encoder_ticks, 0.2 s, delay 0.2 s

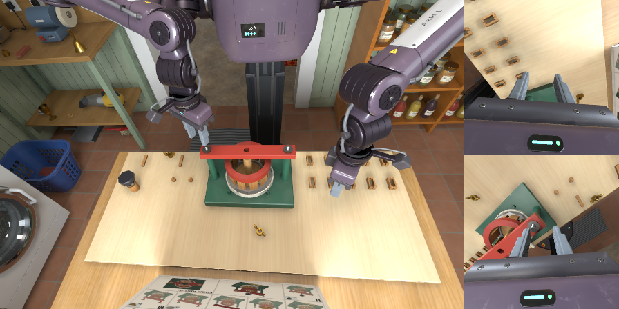R joints 127 46 -120 125 -74 19 20, 394 -180 229, 0 0 -100, -57 -82 0, 40. L joints 113 34 -123 99 -68 15 35, 497 179 159, -1 0 -100, 89 -45 0, 44. Torso joints 773. Base. Camera 832 -1 728, -60 -13 -79, -7 99 -11
3494,2571,681,3475,1209,2260,2279,40,3331,2437,646,3176,1280,2223,2451,44,773,0,0,2048

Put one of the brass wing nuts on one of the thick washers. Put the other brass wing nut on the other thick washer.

3492,2768,569,3566,1198,2126,2353,44,3213,2209,665,2962,1322,2231,2498,44,771,0,0,2048
